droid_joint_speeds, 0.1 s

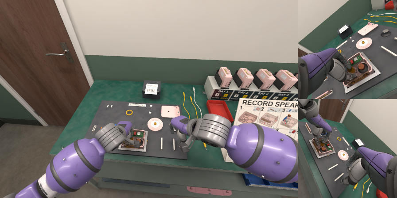R joints 48 47 -65 125 28 -67 44, 381 -83 135, 0 0 -100, 88 47 0, 27, tips 15 16 125, 15 73 125, 6 44 74, -10 40 66. L joints 19 30 -38 115 3 -74 46, 398 126 61, 0 0 -100, -100 1 0, 13, tips 15 -33 125, 24 -61 126, 6 -61 126, -10 -40 66. Torso joints 526. Base. Head 5 45. Camera 101 6 625, 71 6 -70, 8 -100 0

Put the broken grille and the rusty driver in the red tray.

[0.00, 0.00, 0.00, 0.00, 0.00, 0.00, 0.00, 0.77, 0.005, 0.047, -0.016, 0.011, -0.072, -0.020, 0.000, 0.000, 0.000, 0.000, 0.000, -0.010, 0.01, 0.00, 0.01, 0.12, 0.01, -0.12, 0.00, 0.87, 0.000, 0.000, 0.000, 0.000, 0.000, 0.000, 0.000, 0.000, 0.000, 0.000, 0.000, 0.000, 0.000, 0.000, 0.000, 0.00, 0.00, 0.00]
